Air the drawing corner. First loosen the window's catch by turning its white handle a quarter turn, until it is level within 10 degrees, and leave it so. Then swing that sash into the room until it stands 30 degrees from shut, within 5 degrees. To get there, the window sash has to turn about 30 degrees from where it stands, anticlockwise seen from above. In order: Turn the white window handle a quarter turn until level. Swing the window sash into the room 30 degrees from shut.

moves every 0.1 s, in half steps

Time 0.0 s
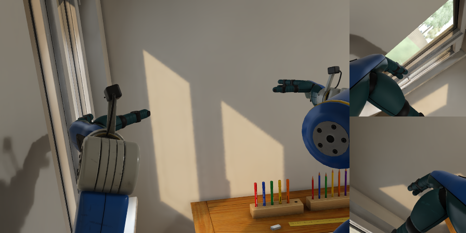C516 R572567548407491536535507593096t515488623i521606624m504606625e681606510 L470546427539499592591487461096t515512623i521394624m504394625e461625357

R502498498 L502498498
B500499503
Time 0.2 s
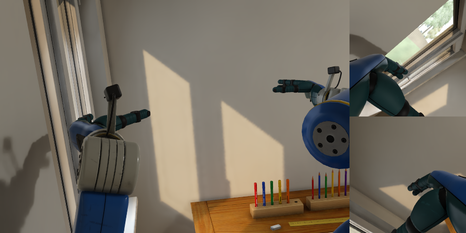C516 R572567548407492535535507593096t515488623i521606624m504606625e681606510 L470546427539499592591487461096t515512623i521394624m504394625e461625357

B500497511
B499494521
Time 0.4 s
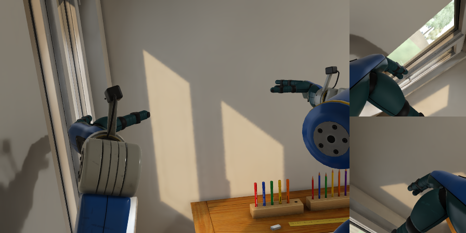C516 R569567548406492533533507594096t515488623i521606624m504606625e680606511 L470546424537499593592487463096t515512623i521394624m504394625e462625356

B498490532
B498487543
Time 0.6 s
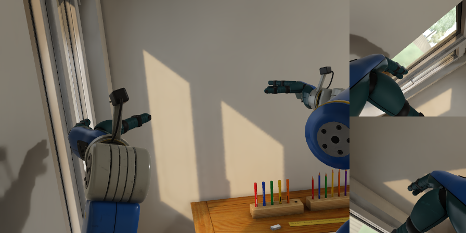C516 R564567547404492528528507596096t515488623i521606624m504606625e678606516 L471547419532499595594487468096t515512623i521394624m504394625e467625351

B499485553
B499483561
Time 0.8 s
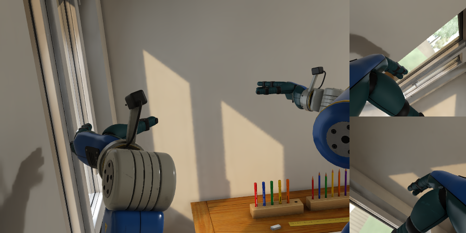C516 R556566546402492520520507598096t515488623i521606624m504606625e672606524 L474546410524499597596487476096t515512623i521394624m504394625e474625343

B498480567
B498479573
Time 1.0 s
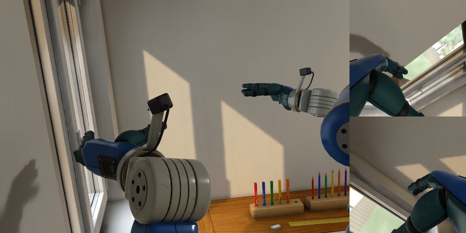C516 R545567545401492510510507599096t515488623i521606624m504606625e663606533 L478546401514499599598487486096t515512623i521394624m504394625e485625334

B498478576
B498477579
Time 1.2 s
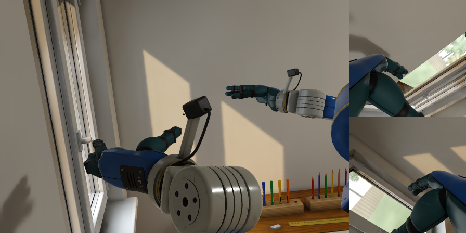C516 R537567542400492501501507600096t515488623i521606624m504606625e653606543 L482546392505499600599487495096t515512623i521394624m504394625e498625324

B498477579
L504496502 B498477580
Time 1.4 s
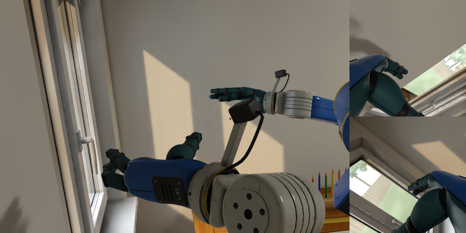C516 R526567537401492490489507599096t515488623i521606624m504606625e641606552 L489546382493499600599487507096t515512623i521394624m504394625e513625317

B498478577
B498479573
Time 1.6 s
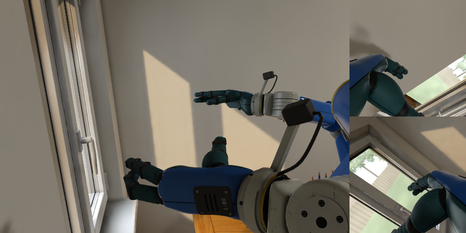C516 R515567531403492478477507597096t515488623i521606624m504606625e628605559 L497546373481499598597487518096t515512623i521394624m504394625e529625311

B498480567
B498483559
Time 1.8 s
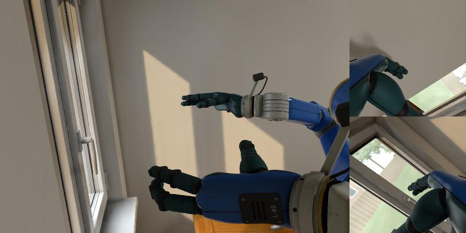C516 R505567523406492466465507594096t515488623i521606624m504606625e616605564 L507546364469499595594487531096t515512623i521394624m504394625e543625307

B498485553
B499488542
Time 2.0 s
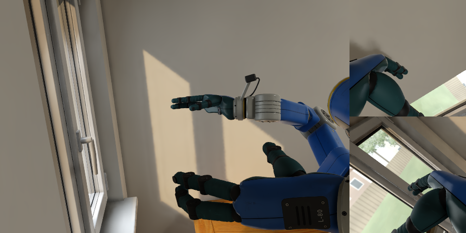C516 R501567519408492461460507591096t515488623i521606624m504606625e606605567 L512546361464499593592487536096t515512623i521394624m504394625e554625305

B499490532
B499494522
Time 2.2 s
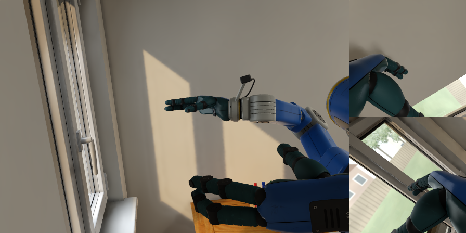C516 R497567516411491456455507589096t515488623i521606624m504606625e600606569 L516546358459499591590487541096t515512623i521394624m504394625e561625304

B499497511
hold
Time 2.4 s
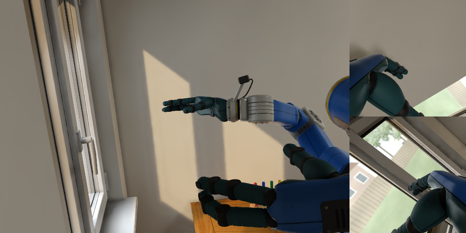C516 R496567514412491454454507588096t515488623i521606624m504606625e597606569 L518546357457499590590487543096t515512623i521394624m504394625e564624304

hold
hold
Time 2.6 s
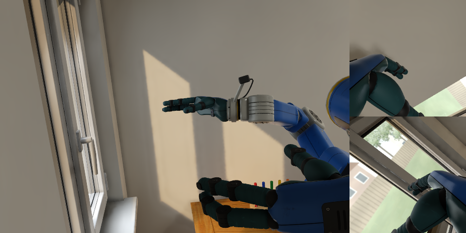C516 R496567514412492454454507588096t515488623i521606624m504606625e597606569 L518546357457499590590487542096t515512623i521394624m504394625e564624304

hold
hold
hold
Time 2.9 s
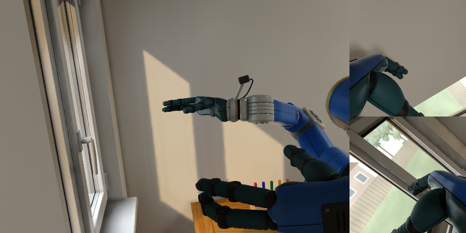C516 R496567514411492454454507588096t515488623i521606624m504606625e597606569 L518546356457499590590487542096t515512623i521394624m504394625e564624304

R488510515505502494500t500508501i500493501m500492500
R471524527509502489500t500512501i500488501m500488500
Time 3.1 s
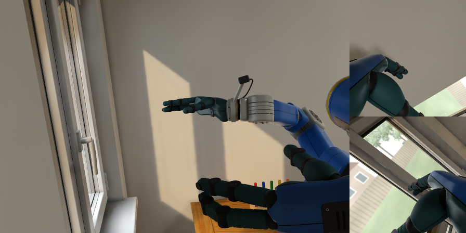C516 R495567515411493455454507589096t515490624i521604625m504605625e598606569 L518546356457499590590487542096t515512623i521394624m504394625e564624304

R453538543514504483500t500512501i500486501m500488500
R444546554516504482500t500512500i500489500m500488500e496500500
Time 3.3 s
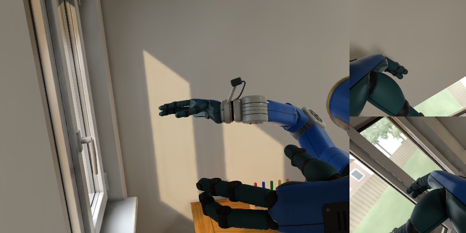C516 R491571518411500455455505589081t515499624i521594626m504596625e598605569 L518546356457499590590487542096t515512623i521394624m504394625e564624304

R439550564519504478500t500512500i500489500m500488500e481514504
R436550565519502478500t500512500i500489500m500488500e471522505
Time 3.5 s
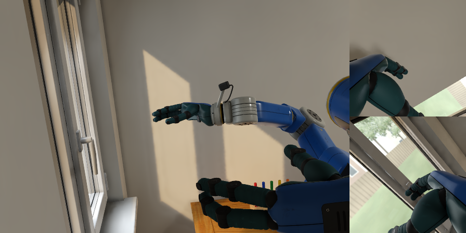C516 R486575523410507456457503590071t515504624i521589626m504591625e597606570 L518546356457499590590487542096t515512623i521394624m504394625e564624304

R436550569517502478500t500512500i500489500m500488500
R436548571517502478500t500503500i500499500m500499500
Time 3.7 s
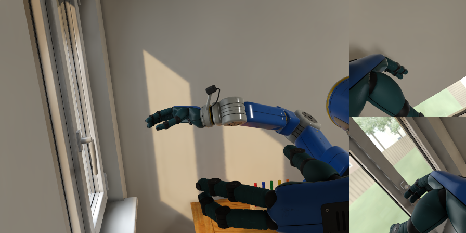C516 R478582531411519458457501590053t515513624i521580626m504581625e594608570 L518546357457499590590487542096t515512623i521394624m504394625e564625304

R436546573516502480500t501513498i500493499m500496499
R435546575516502480500t500503500i500496500m500496500
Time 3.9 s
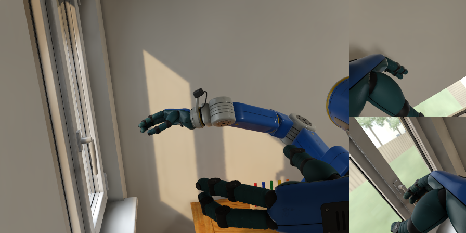C516 R471587538413528460458499591049t515516624i521579626m504581625e590611570 L518546356457499590590487542096t515512623i521394624m504394625e564624304

R435546577516502482500i500496500m500495500
R435544575514500481500t500505500i500495500
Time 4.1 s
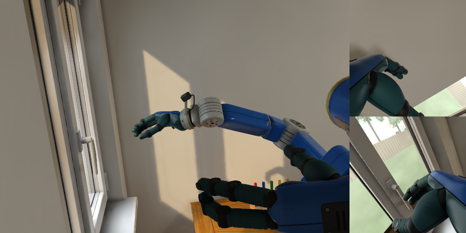C516 R466592544414534461458498591041t516520624i521575625m504577625e585614570 L518546356457499590590487542096t515512623i521394624m504394625e564624304

R436544573514498483500t500499500i500501500
R434544573512498483500i500501500
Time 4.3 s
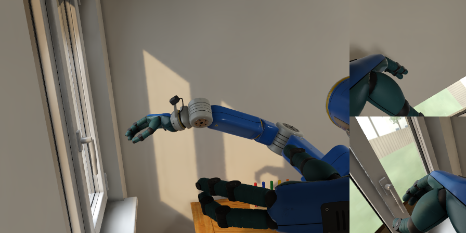C516 R459596552417541463457496590039t515521624i521573625m504576625e580617570 L518546357457499590590487542096t515512623i521394624m504394625e564624304

R432544571512498485500
R428546564511496487500
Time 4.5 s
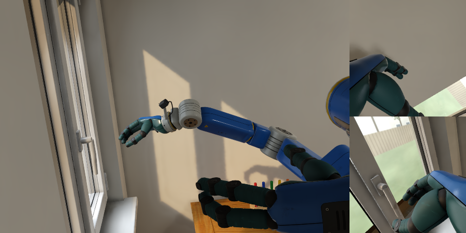C516 R451602561421549464456495589042t515519624i521575625m504576625e574619569 L518546357457499590590487542096t515512623i521394624m504394625e564624304

R426548552509496491500
R428548536507494495500
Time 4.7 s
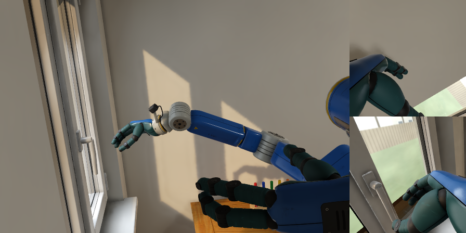C516 R444608566423553464454493588042t515518624i521575625m504576625e567622566 L518546357457499590590487542096t515512623i521394624m504394625e564624304

R436542517502494498500
R450532500500494502500
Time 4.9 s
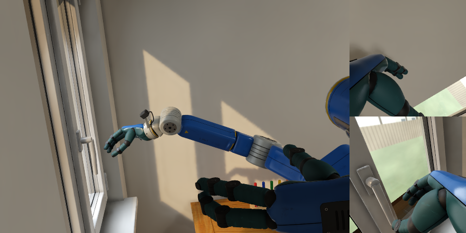C516 R438612568425554463452493587042t515518624i521575625m504576625e561624564 L518546357457499590590487542096t515512623i521394624m504394625e564624304

R472516495
hold
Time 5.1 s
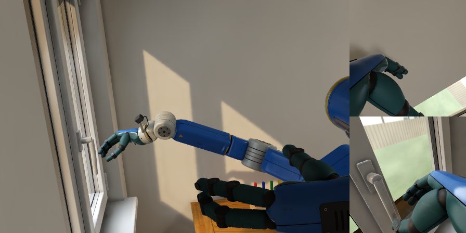C516 R433615568425554461450493586042t515518624i521575625m504576625e558625562 L518546357457499590590487542096t515512623i521394624m504394625e564624304

hold
hold
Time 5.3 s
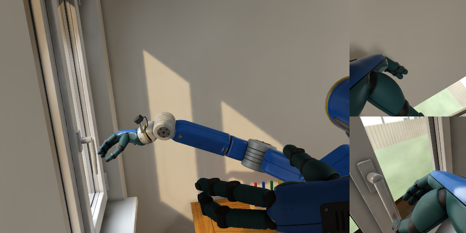C516 R433615568425554461450493586042t515518624i521575625m504576625e558625562 L518546357457499590590487542096t515512623i521394624m504394625e564624304

hold
hold
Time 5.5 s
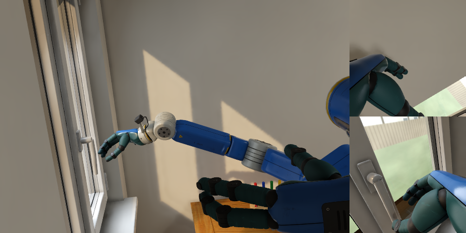C516 R433615568425554461450493586042t515518624i521575625m504576625e558625562 L518546357457499590590487542096t515512623i521394624m504394625e564624304

hold
R504496500
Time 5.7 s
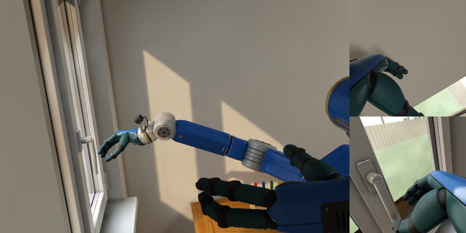C516 R433615568425554461450493586042t515518624i521575625m504576625e558625562 L518546357457499590590487542096t515512623i521394624m504394625e564624304

hold
hold
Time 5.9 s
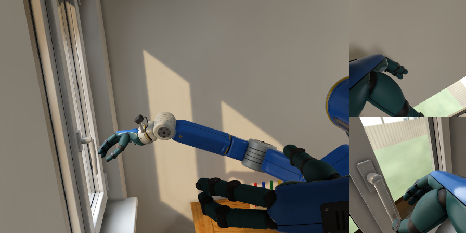C516 R433615568425553461450493586042t515518624i521575625m504576625e558625562 L518546357457499590590487542096t515512623i521394624m504394625e564624304

R502496498
hold
hold
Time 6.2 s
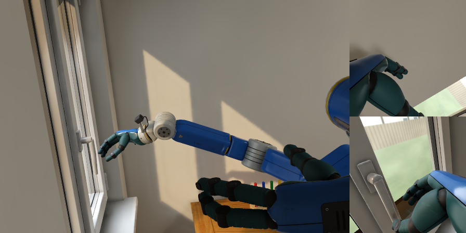C516 R433615568425553461450493586042t515518624i521575625m504576625e558625562 L518546357457499590590487542096t515512623i521394624m504394625e564624304

R494506495
R483514492
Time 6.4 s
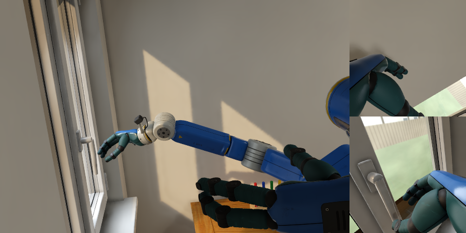C516 R432616567425554461450493586042t515518624i521575625m504576625e558625562 L518546357457499590590487542096t515512623i521394624m504394625e564624304

R471524487
R466526484t500504500i500495500m500495500
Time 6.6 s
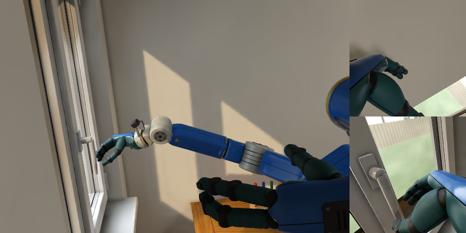C516 R429619566425554461450493586042t515518624i521575625m504576625e556626561 L518546357457499590590487542096t515512623i521394624m504394625e564624304

R466526482
R470522485t500504500i500495500m500495500
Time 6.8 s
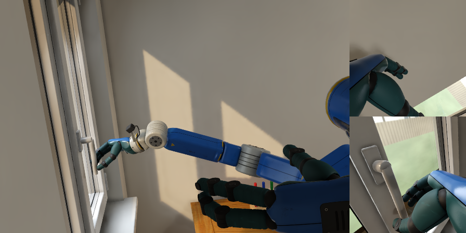C516 R425621564425554461450493586035t515521624i521571625m504572625e553628559 L518546357457499590590487542096t515512623i521394624m504394625e564624304

R475516487t500504500i500495500m500495500
R483512488i500495500m500495500
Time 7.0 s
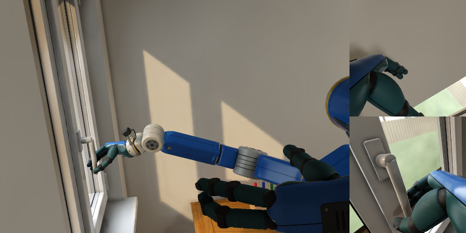C516 R422623563425554461450493586030t515523624i521568625m504569625e550628557 L518546357457499590590487542096t515512623i521394624m504394625e564624304

R489508493t500503500i500495500m500495500
R492504495t500504500i500495500m500495500
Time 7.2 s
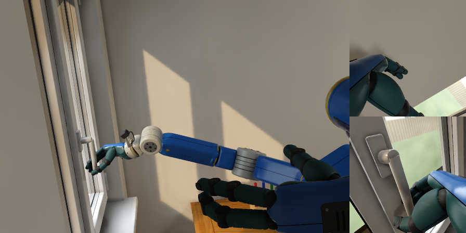C516 R421624562425554461450493586027t515524624i521566625m504566625e549629556 L518546356457499590590487542096t515512623i521394624m504394625e564624304

Ri500495500m500495500
Rt500504500i500494500m500495500
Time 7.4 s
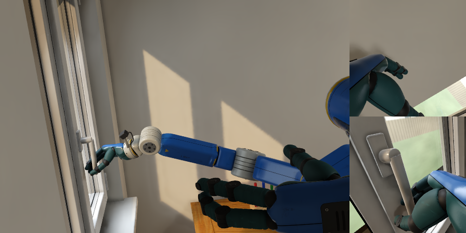C516 R420624562425554461450493586021t516527624i521562626m504563625e548629556 L518546356457499590590487542096t515512623i521394624m504394625e564624304

Rt500504500i500494500m500495500
Rt500504500i500494500m500495500
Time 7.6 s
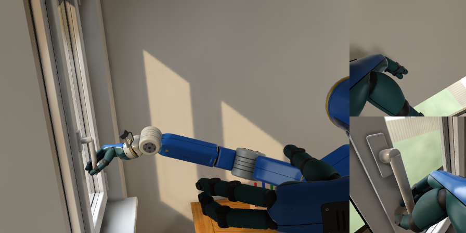C516 R421624562425553461450493586015t516529624i521559626m504560625e548629556 L518546356457499590590487542096t515512623i521394624m504394625e564624304

Rt499504500i500494500m500495500
Rt499504500i500494500m500495500
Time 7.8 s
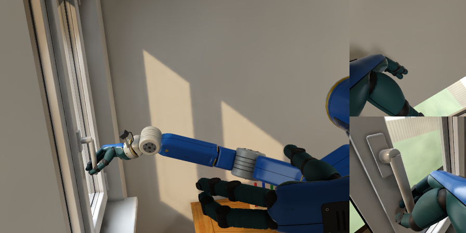C516 R421624562425553461450493586010t515531624i521555626m504557626e548629556 L518546357457499590590487542096t515512623i521394624m504394625e564624304

R501498508508500501500t500504500i500494500m500495500
R502496520516500504500t500505500i500498499m500499499
